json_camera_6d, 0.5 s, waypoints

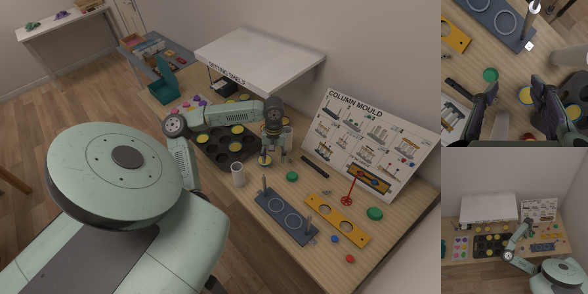R 218 46 1012, 14 72 68, -96 -8 28, 62. Base. Camera 1764, -18 -66 -73
{"arm": {"position": [0.218, 0.046, 1.012], "rotation": [-0.252, 0.687, -0.682, -0.958, -0.076, 0.277], "gripper": 0.062}, "base": [0.000, 0.000, 0.000]}

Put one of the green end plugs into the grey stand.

{"arm": {"position": [0.309, 0.074, 1.033], "rotation": [-0.106, 0.651, -0.752, -0.981, 0.057, 0.188], "gripper": 0.062}, "base": [0.000, 0.000, 0.000]}
